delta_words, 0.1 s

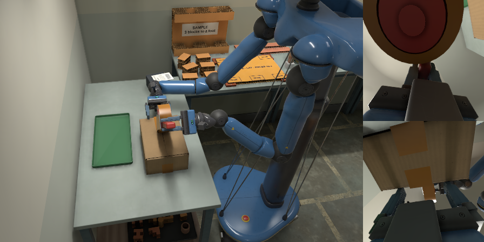R -80 930 1094, 15 3 -99, 99 0 15, 94. L -44 785 866, -98 0 -20, 13 77 -62, 26. Base. Camera 1048, 2 66 75, 100 -3 0

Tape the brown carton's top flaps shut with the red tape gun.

R left 1 down 13 tipaway 2 open 1 L right 3 down 4 near 33 tipaway 0 close 26 B500500500
